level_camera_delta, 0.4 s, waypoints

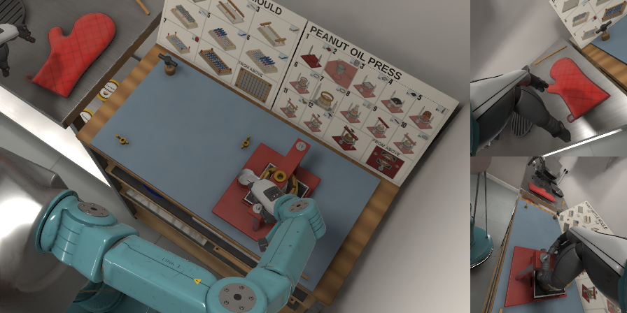R 50 1185 361, -10 100 -2, -44 -3 90, 8, tips 17 30 107, 18 62 108, 7 44 66. L -585 1195 787, 0 100 0, -42 0 -91, 96, tips 15 12 123, 21 -106 124, 4 -106 125. Base. Camera 1387, -1 92 38, 100 1 0

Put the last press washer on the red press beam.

R500499500500500500499t500499500i500501500m500499501 L500500500t500500500m500500500 B500500500
